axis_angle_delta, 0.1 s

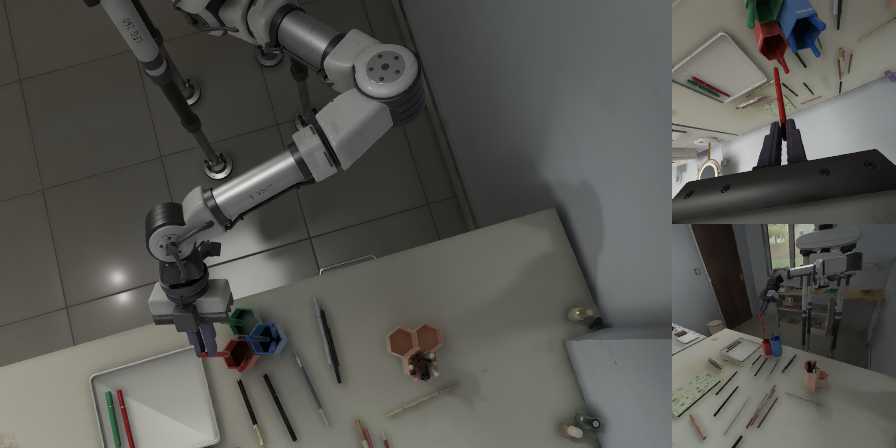R 738 -261 256, 66 -23 -71, 42 90 10, 8. Camera 832 -70 1258, -17 8 -98, 45 89 -1

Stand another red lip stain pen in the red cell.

position: 0.0 -0.1 -0.4; rotation: -0.62 -0.03 0.79 0.1; gripper: 0.0
